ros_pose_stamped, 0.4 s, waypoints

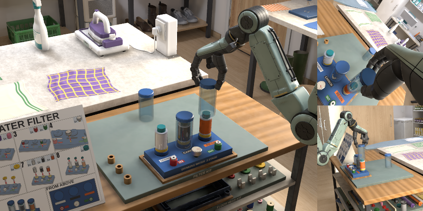R 494 158 270, 0 0 -100, 93 37 0, 50, tips 19 22 149, 31 91 150, 8 92 150, -14 52 67. Base. Camera -564 955 927, 75 -44 -49, -50 -87 0
pose: {position: {x: 0.4945, y: 0.1575, z: 0.2697}, orientation: {x: -0.562, y: -0.827, z: 0.000, w: 0.003}}
gripper: {position: 0.0503}
thumb: {thumb_x: 0.0187, thumb_y: 0.0220, thumb_z: 0.1486}
index: {index_x: 0.0305, index_y: 0.0909, index_z: 0.1500}
middle: {middle_x: 0.0080, middle_y: 0.0918, middle_z: 0.1498}
ring: {ring_x: -0.0142, ring_y: 0.0519, ring_z: 0.0673}
base: {forward: 0.0000, left: 0.0000, turn_left: 0.000}

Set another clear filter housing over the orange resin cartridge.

pose: {position: {x: 0.4936, y: 0.1574, z: 0.2339}, orientation: {x: -0.489, y: -0.872, z: -0.003, w: 0.001}}
gripper: {position: 0.0355}
thumb: {thumb_x: 0.0195, thumb_y: 0.0409, thumb_z: 0.1448}
index: {index_x: 0.0296, index_y: 0.0816, index_z: 0.1488}
middle: {middle_x: 0.0078, middle_y: 0.0821, middle_z: 0.1476}
ring: {ring_x: -0.0143, ring_y: 0.0520, ring_z: 0.0674}
